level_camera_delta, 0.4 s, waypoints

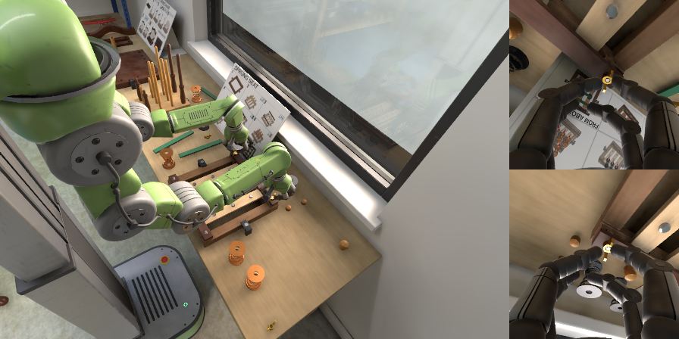R 167 819 606, 20 96 19, -89 9 45, 10, tips 19 3 140, 18 29 147, -18 -2 139, -18 -29 147. L 16 819 834, 17 96 22, -95 10 28, 11, tips 18 29 147, 18 2 139, -18 -29 147, -18 -2 139. Base. Camera 911, 7 75 66, 100 -9 0

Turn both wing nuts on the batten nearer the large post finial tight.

R483508504472426514500t500500500i500499500m500500500r500500500 L483509501469423510499i500500500m500500500r500500500 B500500500
